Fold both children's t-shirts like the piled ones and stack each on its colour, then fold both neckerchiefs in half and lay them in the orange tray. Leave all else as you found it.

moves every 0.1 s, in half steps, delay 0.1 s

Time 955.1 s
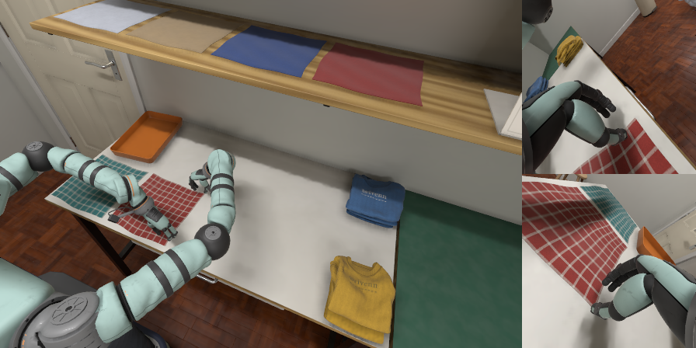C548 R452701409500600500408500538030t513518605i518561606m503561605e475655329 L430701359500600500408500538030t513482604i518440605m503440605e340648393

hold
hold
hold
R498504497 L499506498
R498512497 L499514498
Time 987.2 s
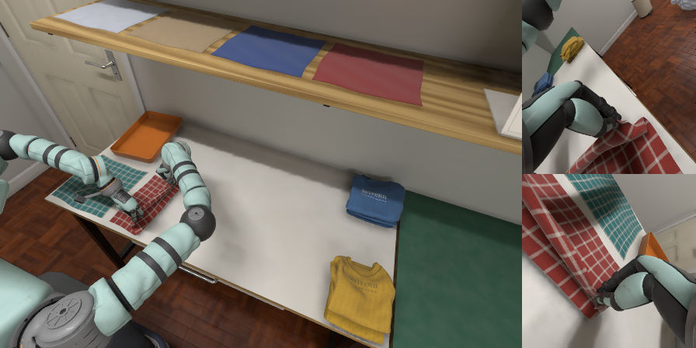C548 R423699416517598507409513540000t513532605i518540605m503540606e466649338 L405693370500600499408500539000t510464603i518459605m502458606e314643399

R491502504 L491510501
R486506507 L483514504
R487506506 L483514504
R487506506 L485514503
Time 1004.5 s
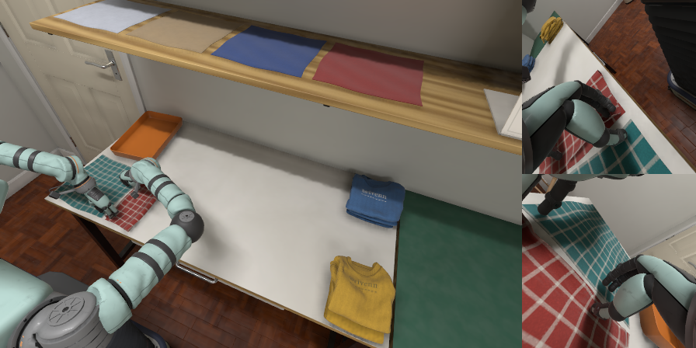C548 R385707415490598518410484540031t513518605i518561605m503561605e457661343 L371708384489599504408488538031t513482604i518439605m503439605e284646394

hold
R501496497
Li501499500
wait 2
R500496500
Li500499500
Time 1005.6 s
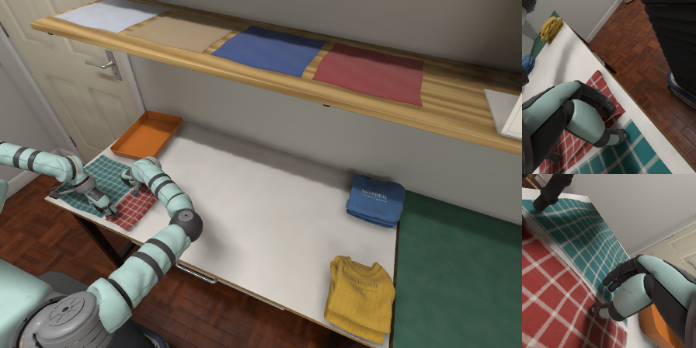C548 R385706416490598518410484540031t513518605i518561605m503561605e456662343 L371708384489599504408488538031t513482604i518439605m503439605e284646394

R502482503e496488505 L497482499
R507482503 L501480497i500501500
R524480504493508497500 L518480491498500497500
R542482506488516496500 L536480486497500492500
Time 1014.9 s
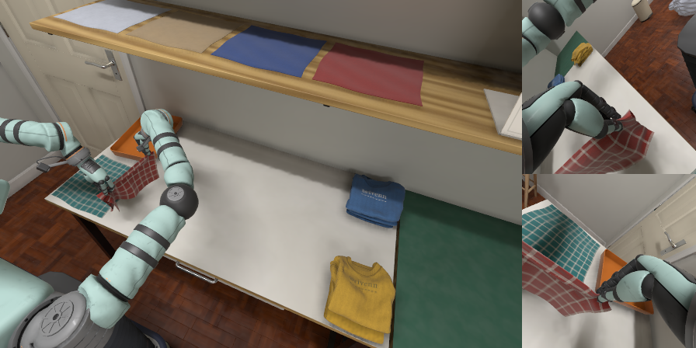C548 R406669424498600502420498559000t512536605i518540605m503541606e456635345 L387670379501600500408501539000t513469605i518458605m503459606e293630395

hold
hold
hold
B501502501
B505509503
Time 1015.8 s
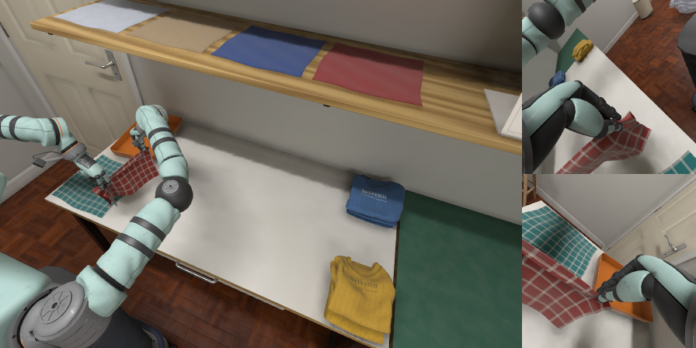C548 R398669431498600502418497558000t512536605i518540605m503541606e448636354 L380669386500600500407500537000t513469605i518458605m503459606e285630401

Rm502484490 B527551518
B529555520
L497496495 B530556521
Ri495474483 B530555520
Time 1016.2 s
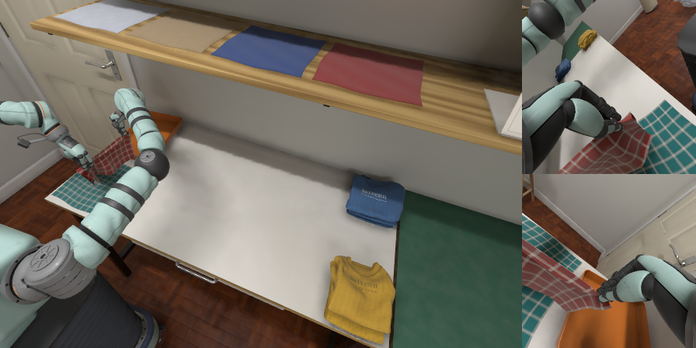C548 R372669453498600501415497553000t511536605i518540605m503542607e428635378 L357670407500600500405500532000t513469605i518458605m503459606e262630416

B529553519
B527549518
B523543516
B519535513
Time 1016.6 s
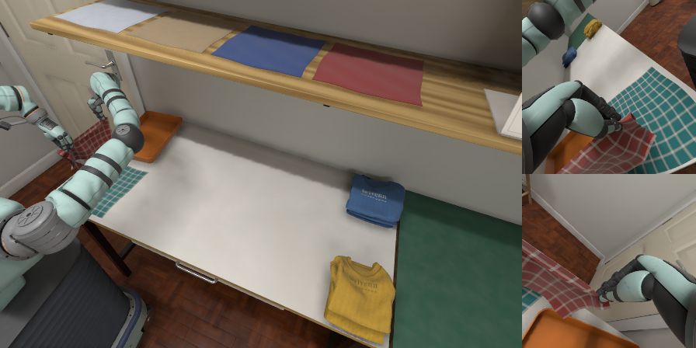C548 R344670475498600501412498548000t510536605i518539604m502542606e404635403 L331670429501600500403501526000t512469605i518458605m503459606e236630431

B514526510
B509516506
B504507502
hold
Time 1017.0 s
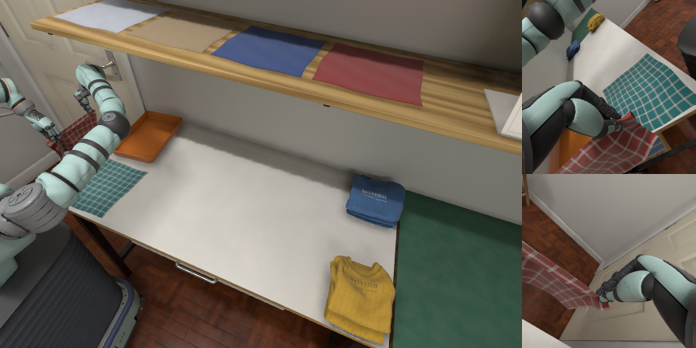C548 R328669486498600501411498545000t510537605i518539604m502542606e392635415 L316670438501600500403501523000t512469605i518458605m503459606e223629438

hold
hold
hold
hold
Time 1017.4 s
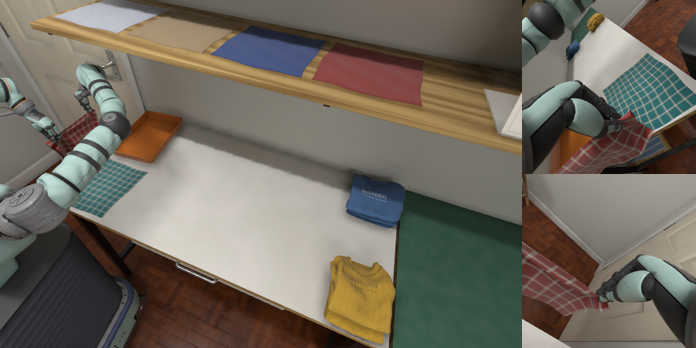C548 R329669485498600501411497545000t510537605i518539604m502542606e391635416 L317669438500600500403500523000t512469605i518458605m503459606e223630438

hold
hold
hold
hold
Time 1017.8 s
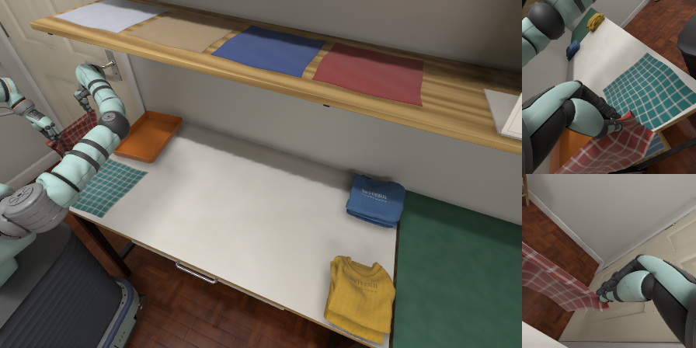C548 R329669485498600501411498545000t510537605i518539604m502542606e391635416 L317670438501600500403501523000t512469605i518458605m503459606e223630438

R501498497
hold
L501498497
R501496497
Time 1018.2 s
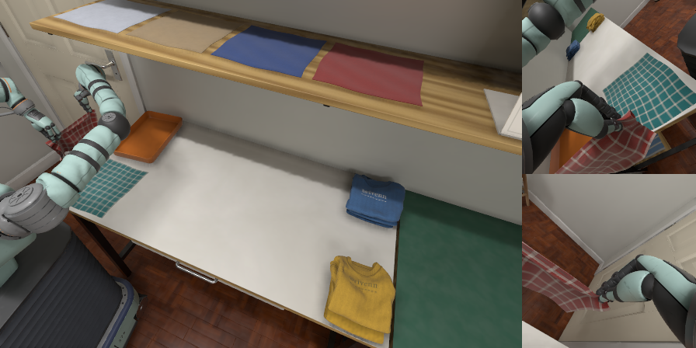C548 R329669485498600501411498545000t510537605i518539604m502542606e391635416 L317670438501600500403501523000t512469605i518458605m503459606e223630438

hold
hold
hold
hold
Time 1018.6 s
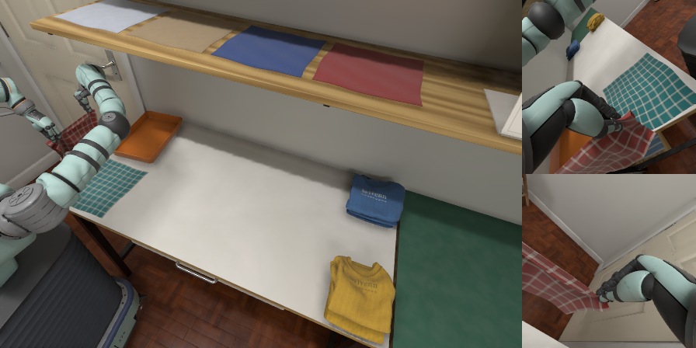C548 R329669485498600501411498545000t510537605i518539604m502542606e391635416 L317670438501600500403501523000t512469605i518458605m503459606e223630438

hold
hold
hold
R515496509504504499500 L515496509
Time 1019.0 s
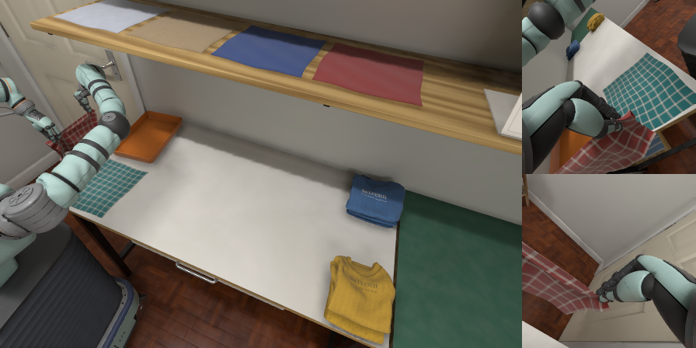C548 R329669485498600501411498545000t510537605i518539604m502542606e391635416 L317670438501600500403501523000t512469605i518458605m503459606e223630438

R531496522506508498500 L530496524502498499500
R539496527508508497500 L537496528504498499500
R538496525509508499500 L537496528
R537496524509510499500 L535494527503498498500
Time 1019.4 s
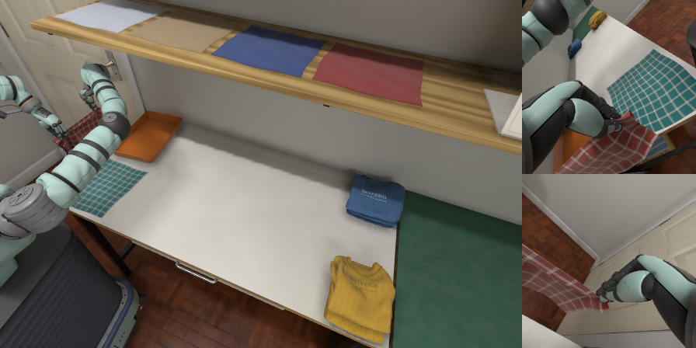C548 R334669490499600505413497549000t510537605i518539604m502542606e392636415 L322670443501600501402500522000t512469605i518458605m503459606e228630440

R535496525511510498500 L534494526
R535494525511508498500 L534494526503498498500
R536496526508508497500 L535496527504498499500
R536496526508510497500 L535496527504498499500
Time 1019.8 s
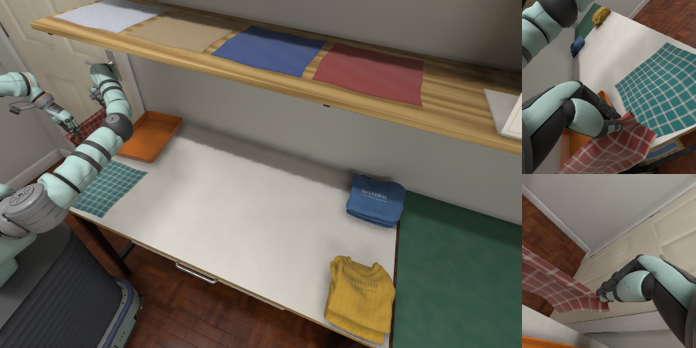C548 R342669496501599512416494555000t510537605i518539604m502542606e394636415 L330669449502600503402501521000t512469605i518458605m503459606e236631443

R535496525509510499500 L535496527
R535496525509508499500 L535496527503498498500
R535496525511508498500 L535496527505498497500
R535496525511510498500 L535494527
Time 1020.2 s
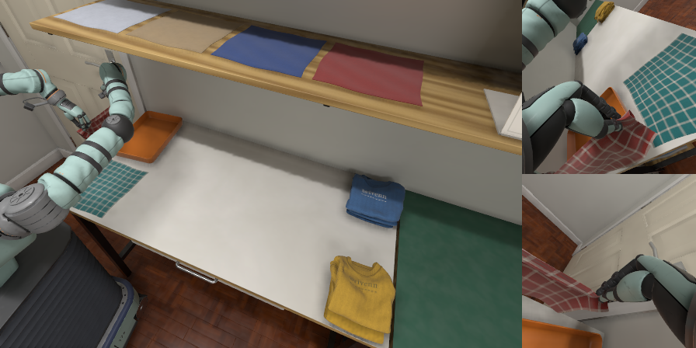C548 R350669503503599517420492560000t510537605i518539604m502541606e393637415 L338669456502600504402501520000t512469605i518458605m503459606e244632444

R535496525508510497500 L536494526504498499500
R535496525508508497500 L536496526
R534496526511508498500 L534496526503498498500
R534496526511510498500 L534496526
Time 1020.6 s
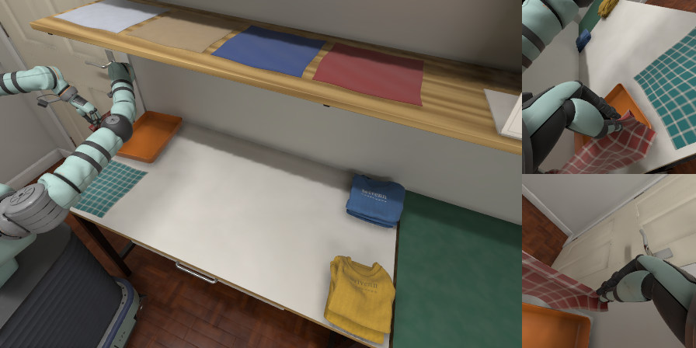C548 R358668509505597522424489564000t511537605i518539604m502541606e392638416 L346669463502600507402501520000t512469605i518458605m503459606e254633445

R534496523509510496500 L535494527503498498500
R533496524511510498500 L534494526506498498500
R531496522509508499500 L530496524
R519506511 L519504514
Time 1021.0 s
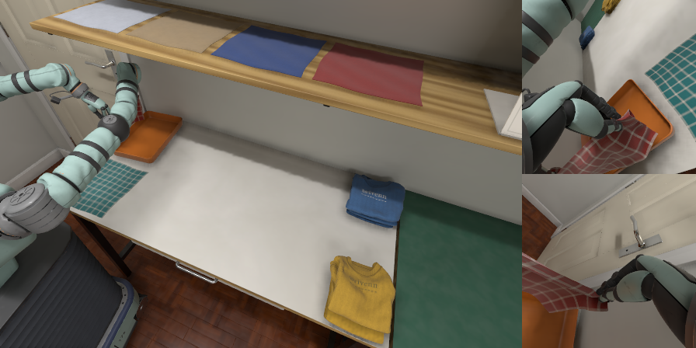C548 R366668516508595529429486569000t511537605i518539604m503541606e388638417 L354668470503600509402501519000t512469605i518458605m503459606e263634444

R504516499503502498500 L507514503
R498520494502502499500 L501520497e503510501
R500520493 L499518496
R500518493 L499518496
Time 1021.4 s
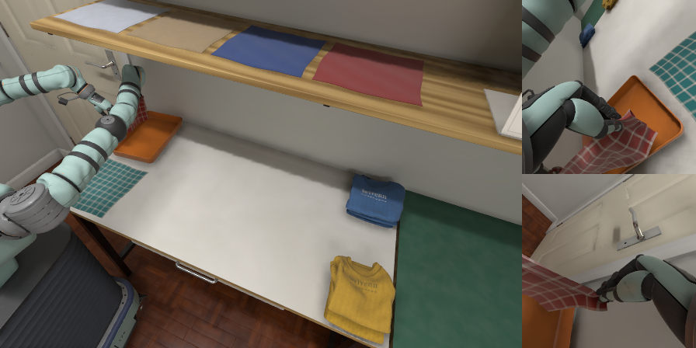C548 R369672518510595530430485570000t511537605i518539604m502541606e386640418 L357672472503600509402502518000t512469605i518458605m503459606e267636444

R497518492 L499520496
R497520492 L498520494
R498518494 L499518496
R498510494 L499508496
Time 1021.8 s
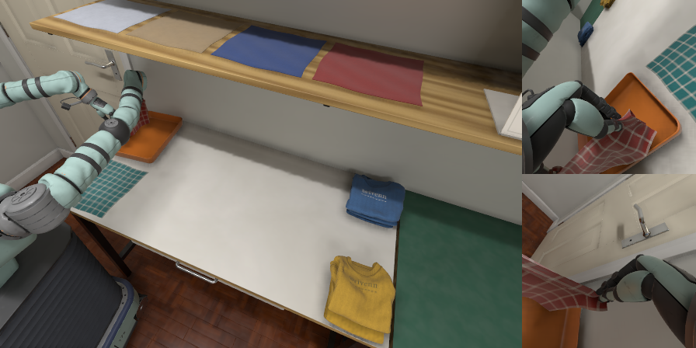C548 R370676518510595530430485570000t511537605i518539604m502541606e388643417 L357677472503599510402502518000t512469605i518458605m503459606e266639444

hold
hold
hold
L498498497
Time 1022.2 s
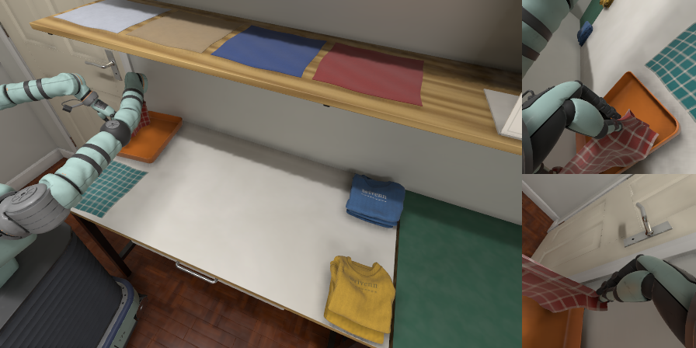C548 R370678518510595530430485570000t511537605i518539604m502541606e388644417 L357678472503599510402502518000t512469605i518458605m503459606e266639444

hold
hold
hold
hold
R502504492 L501504494
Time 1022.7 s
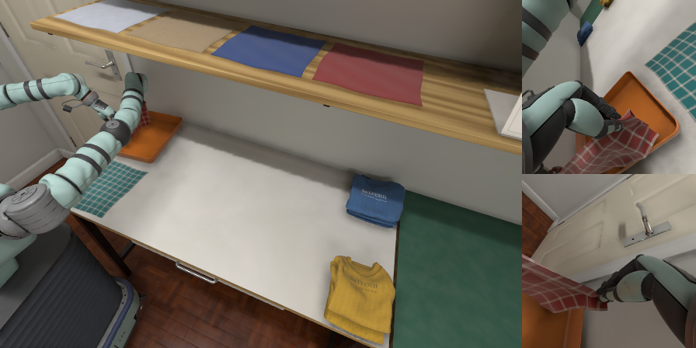C548 R370678518510595530430485570000t511537605i518539604m502541606e388644417 L357678472503599510402502518000t512469605i518458605m503459606e266640444

R506512491 L506510494
R509514492 L510514493
R509514492e501506497 L510514493
R511514491 L512512492
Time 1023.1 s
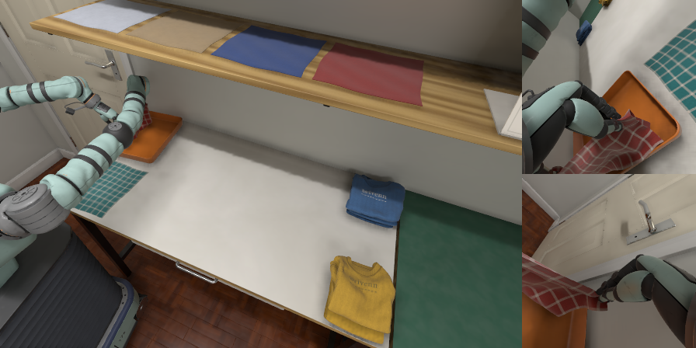C548 R372682518510595530430485570000t511537605i518539604m502541606e390645417 L359682471503599510402502518000t512469605i518458605m503459606e268641444

R514512488 L513512491
R516514487 L515514490
R514512488 L516514492
R514512488 L516512492
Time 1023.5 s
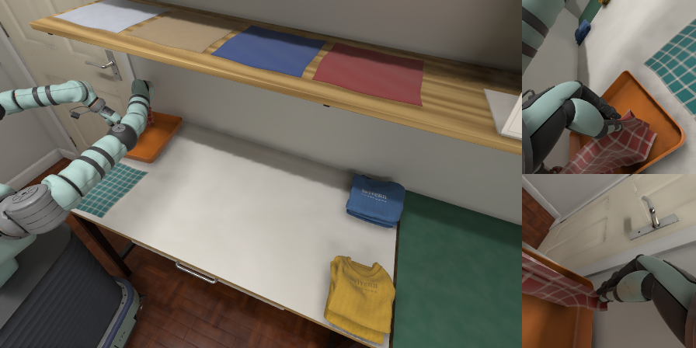C548 R375685517510595530430485570000t511537605i518539604m502541606e393647416 L362685470503599510402501518000t512469605i518458605m503459606e271643444

R515514490 L515512490
R515514490 L513514491
R512514490 L513516491
R512514490 L516516492
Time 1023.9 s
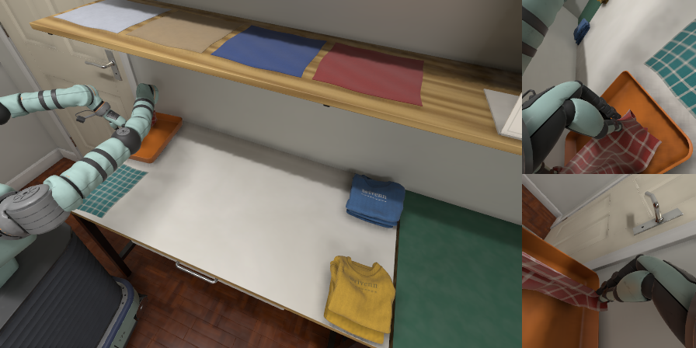C548 R379689516510595530430485570000t511537605i518539604m502541606e396649414 L366689469503599509402502518000t512469605i518458605m503459606e275645443

R515512490 L516514492
R515514490 L515514490
R515514490 L515514490
R515512490 L514514493
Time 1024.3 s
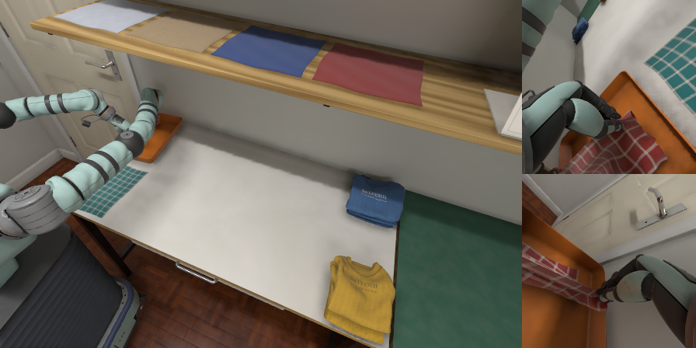C548 R383693515510595530430485570000t511537605i518539604m502541606e398652413 L370693468503600509402502518000t512469605i518458605m503459606e279647441

R512512490 L513512491
R505506492 L506506494
R498500494 L499500496
hold
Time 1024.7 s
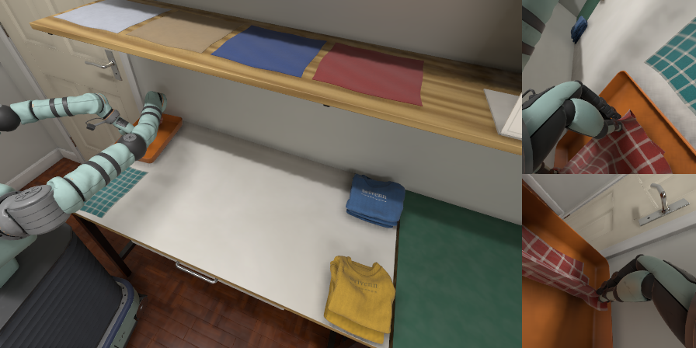C548 R386695514510595530430485570000t511537605i518539604m502541606e400653413 L373695468503599510402501518000t512469605i518458605m503459606e282649440

hold
R497496495 L499498496
R503502493 L506502494
R509506492 L509508492
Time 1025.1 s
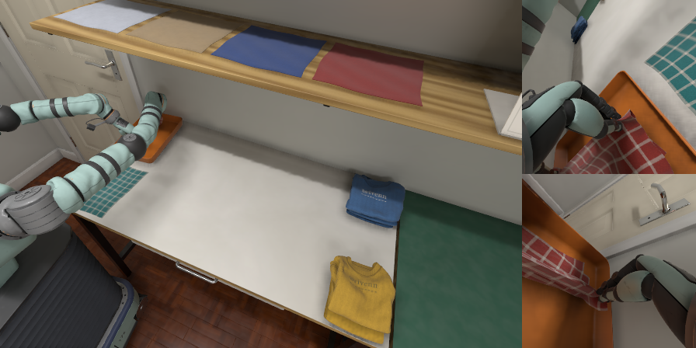C548 R386696514510595530430485570000t511537605i518539604m502541606e400654412 L374696467503599510402502518000t512469605i518458605m503459606e283650439

R512508492 L512510492
R511510491 L513512491
R511510491 L513512491
R512510490 L513510491
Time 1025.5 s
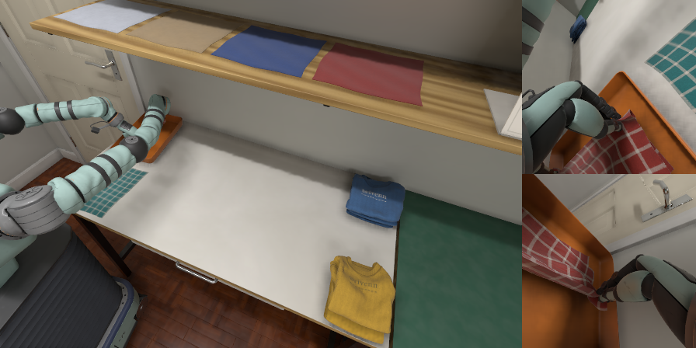C548 R389699513510595530430485570000t511537605i518539604m502541606e401655412 L377699467503600509402502518000t512469605i518458605m503459606e286651438

R512510490 L512510490
R512510490 L512512490
R511510491 L512512492
R512508492 L512510492
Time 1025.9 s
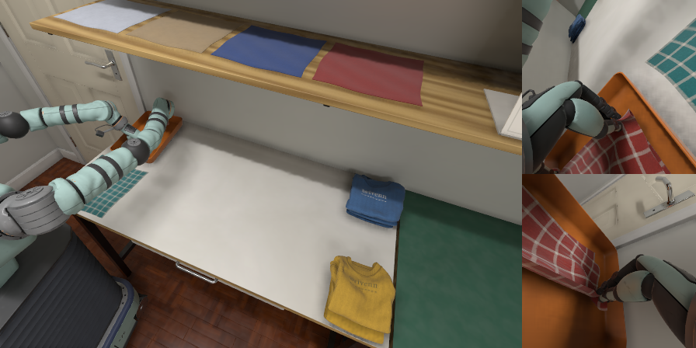C548 R393702512510595530430485570000t511537605i518539604m502541606e402657411 L380702465503600509402502518000t512469605i518458605m503459606e290653436

R511508491 L509510492
R509508492 L509510492
R509508492 L512510492
R508508490 L510508493
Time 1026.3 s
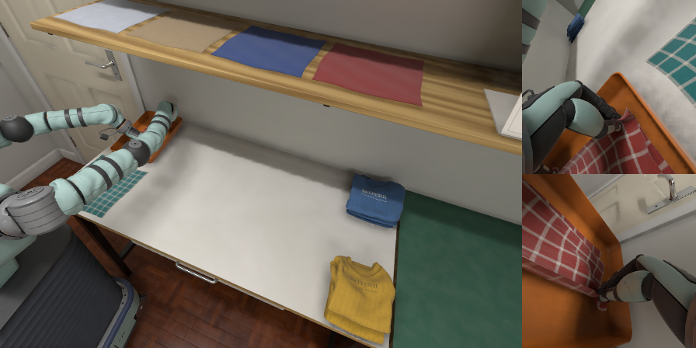C548 R396705511510595530430485570000t511537605i518539604m502541606e402659411 L383705465503600509402502518000t512469605i518458605m503459606e295655433

R505504492 L505502492
L498498494502500499500
hold
hold
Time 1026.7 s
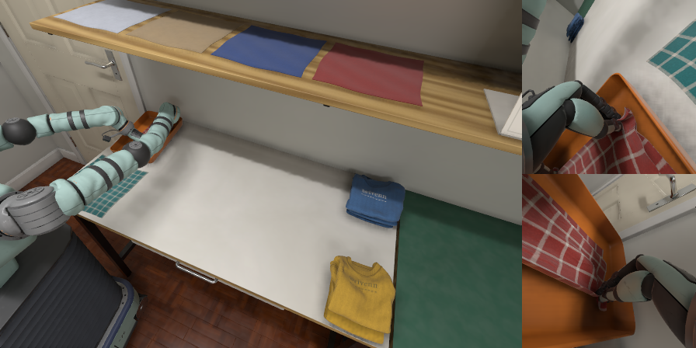C548 R398706510509595530430485570000t511537605i518539604m503541606e402660410 L385706464504599510402502518000t512469605i518458605m503459606e298656430

hold
R495498496 L496500493
R494500499 L493502493
hold
R493498497
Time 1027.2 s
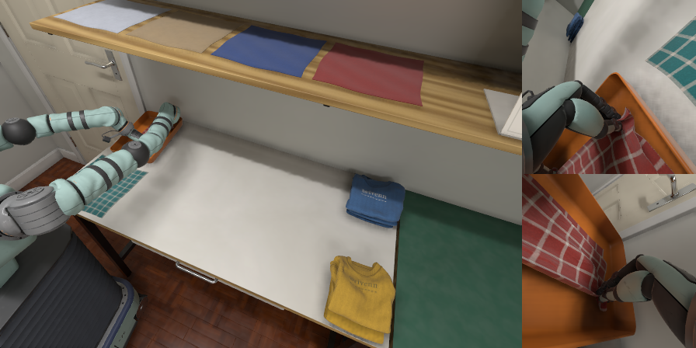C548 R398707511509595530430485570000t511537605i518539604m503541606e400660411 L385707464504599510402502518000t512469605i518458605m503459606e297656431

hold
hold
Rt509542473
R497496495t508537478i496479487m502488492 L498498494t505464480i497523486m502513491
R498496494t504517492i499495497m501500497 L500498493t503482492i499508495m501501496
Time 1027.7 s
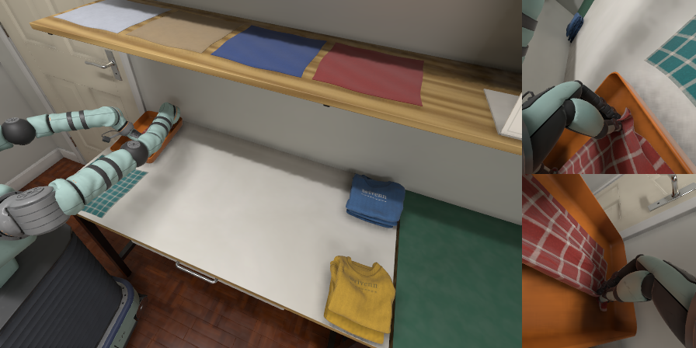C548 R398707511510595530430485570000t511537605i518539604m503541606e400660411 L385707464504599510402502518000t512469605i518458605m503459606e297656431

R500496493t502493499i500512501m501512499 L502498492t501502499i500490500m500487500
R501496494t502486500i500515501m501513500 Lt500509500i500483501m501487500
R501494494t503483499i498519500m501513499 L501496494t501512501i499485500m500488499
R497494492t502488500i499511500m500507500 L499494496t500509501i500492500m500494499
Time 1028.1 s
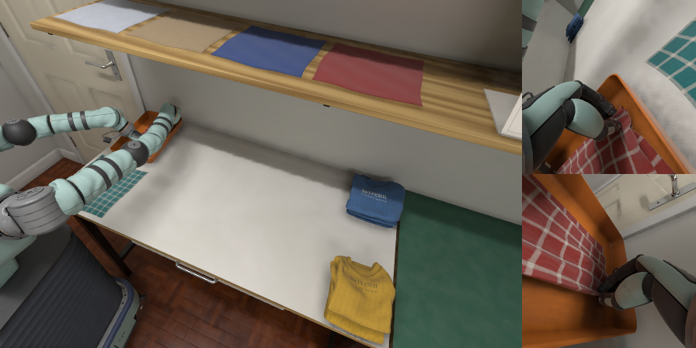C548 R399707511510595530430485570005t511532604i519547605m503551605e400660411 L386707463504599510402502518008t513470604i518450605m503448606e298656430

R497494492t500495500i499504500m500502500 L498494494t500503500i500499499m500498499
R499494491 L498496494i500501500
hold
Rt500501500
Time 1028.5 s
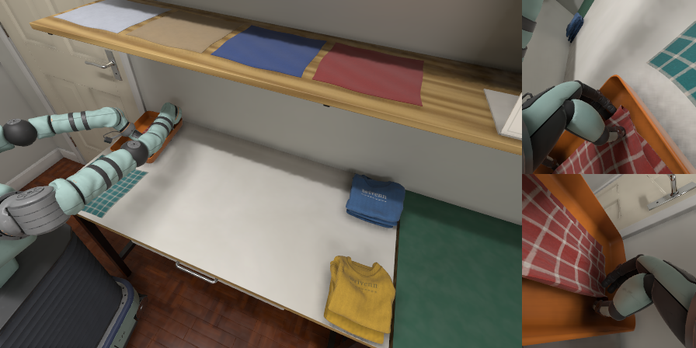C548 R399707511510595530430485570024t513521604i517557605m504557605e400660411 L386707463504599510402502518022t513478604i518443605m503443605e299656429

Lm500500501
hold
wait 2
R496488493 L495488496
R496480493 L495480496
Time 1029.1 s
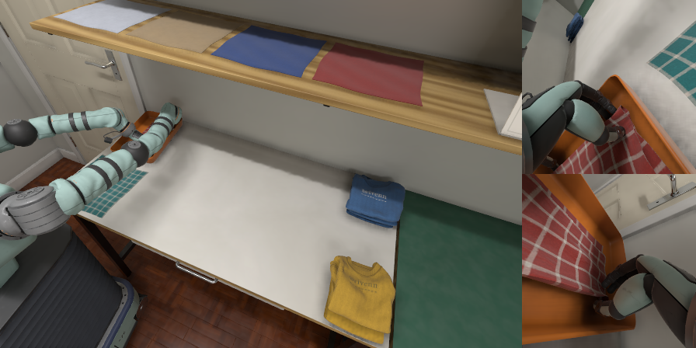C548 R399707511509595530430485570023t513522604i517557605m504557605e400660411 L387707463504599510402502518022t513478604i518443605m503443606e299656429

R496476493 L495476496
R496476493 L493478497
R495478492 L493478497
R496478493 L493478497
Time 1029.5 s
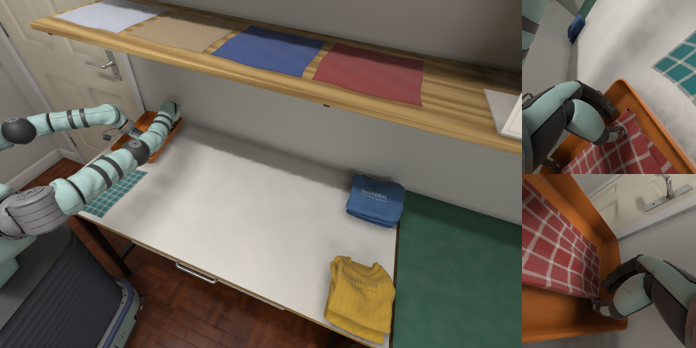C548 R399703511510595530430485570023t513522604i517557605m504557605e402658411 L387703463504599510402502518022t513478604i518443605m503443606e299654430

R497476495 L493478497
R494474494 L492476495e498484504
R482468490e511484495 L483468492
R470460486e520478490 L469458489
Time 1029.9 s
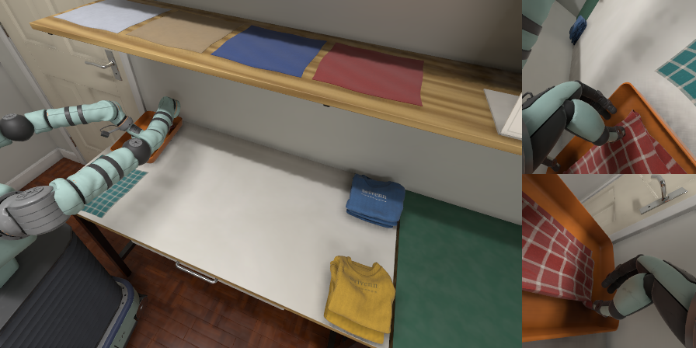C548 R399699511510595530430485570023t513522604i517557605m504557605e403656410 L386699463504599510402502518022t513478604i518443605m503443606e297651431

R464456485 L463454488
R462454486 L463456488
R465456487 L463456488
R469460489 L467458490
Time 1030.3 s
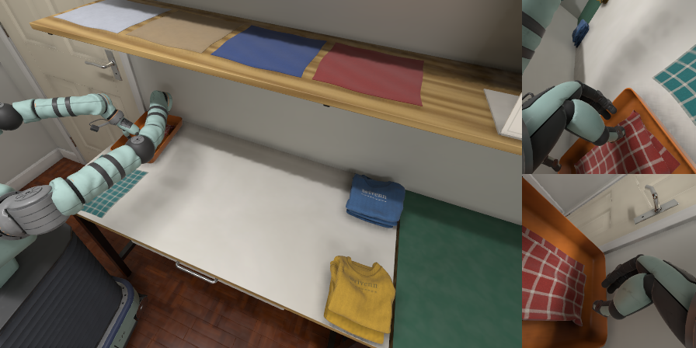C548 R392690509510595531430485570023t513522604i517557605m504557605e409651407 L379690461504599510402502518022t513478604i518443605m503443606e287645438

R478474493 L478474493
hold
R498496497
hold
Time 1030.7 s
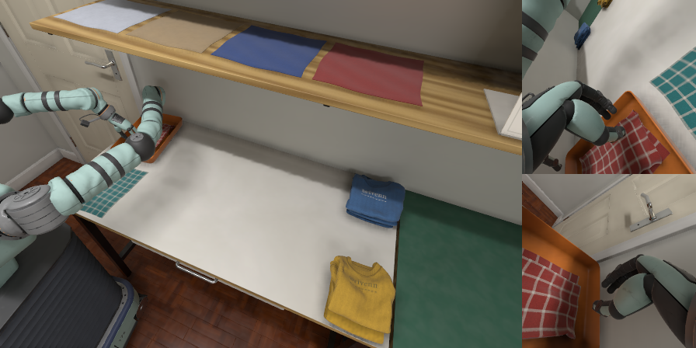C548 R388685508510595530430485570023t513522604i517557605m504557605e410648407 L375685460504599510402502518022t513478604i518443605m503443606e281642440

hold
R497494495 L496496498
L494496499
L494494499
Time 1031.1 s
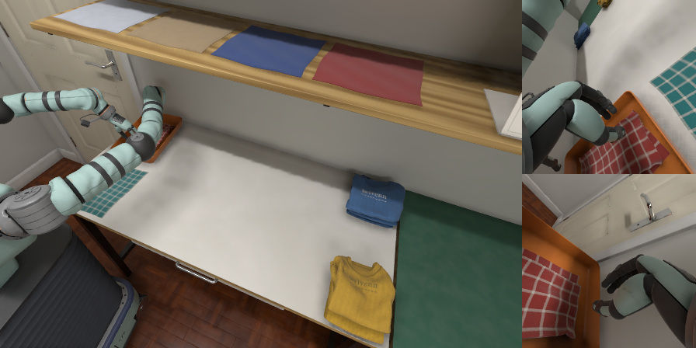C548 R388685508510595530430485570023t513522604i517557605m504557605e410648407 L375685460504599510402502518022t513478604i518443605m503443606e281642440

L494496499
hold
hold
R483512506503502505500 L487512506502504503500
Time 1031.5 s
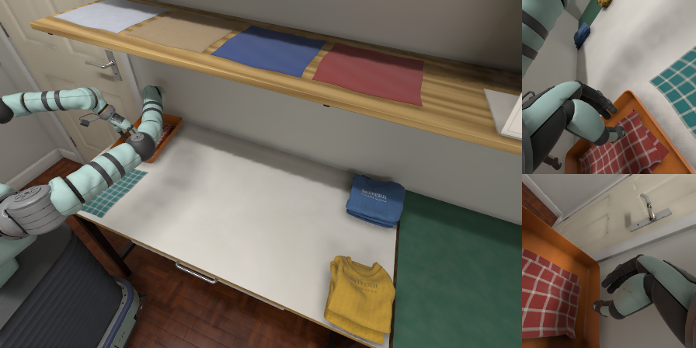C548 R388685508509595530430485570023t513522604i517557605m504557605e410648407 L375685460504599510402502518022t513478604i518443605m503443606e281642440

R469526515507502510500 L478528514502508506500
R465532520508502509500 L475534516502508506500
R464532521508502509500 L475532516504508507500
R464532519507502510500 L475532516504508507500
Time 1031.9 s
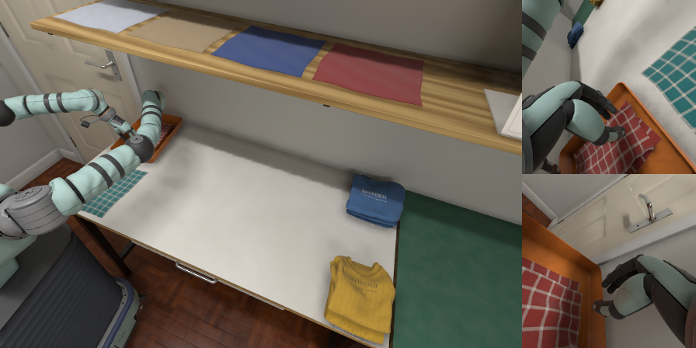C548 R382691512504594534432477570023t513522604i517557605m504557605e405654409 L371691464500599511403498524022t513478604i518443605m503443606e280646441

R466530517508502512500 L477532515503508508500
R466532517509502511500 L477532515503508508500
R468532516508502509500 L478532514504508507500
R475524509 L487526509
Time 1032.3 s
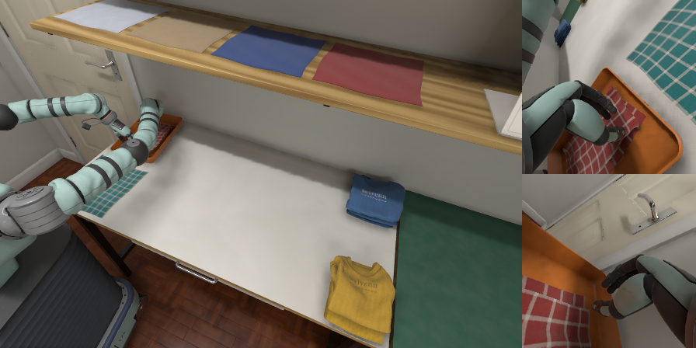C548 R376698516497592539435469569023t513522604i517557605m504557605e399659412 L366698468496599513405492529022t513478604i518443605m503443606e280649441

R486518500 L495518503
R491514497 L498516501
R492514495 L498516501
R495508496 L498510501
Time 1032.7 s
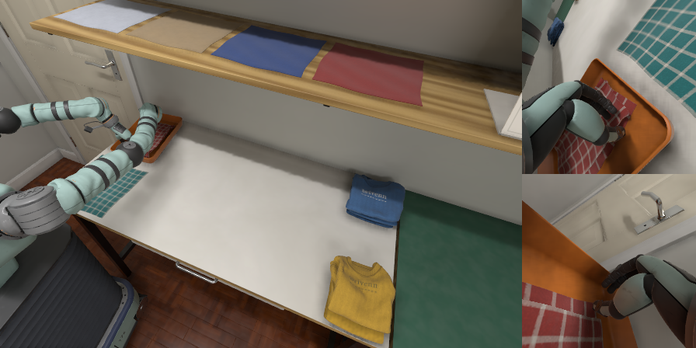C548 R372705519495591541436466569023t513522604i517557605m504557605e393664413 L365705470495599515405490531022t513478604i518443605m503443606e281653440

R495502496 L499504498
R498500494 L498500497
R497500492 L498500497
R498502494 L496502498
